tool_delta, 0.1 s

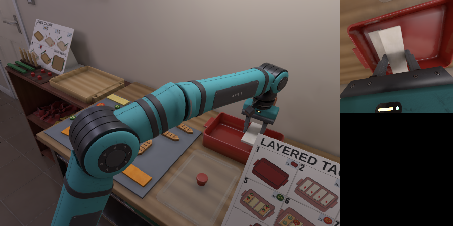R 333 528 650, 0 100 0, -83 0 56, 47. Camera 620, 2 57 82, 100 -3 0

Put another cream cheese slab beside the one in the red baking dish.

R500503520500500500496
